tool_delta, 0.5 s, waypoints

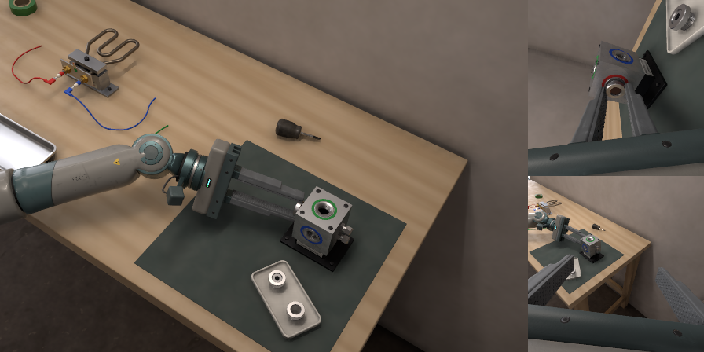R 315 571 185, -12 43 90, 99 7 10, 128. L 96 841 601, 95 18 -23, -27 88 -40, 29. Camera 906, 4 78 62, 100 -5 0

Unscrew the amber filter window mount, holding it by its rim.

R500500500500500500500 L499503501462500404471
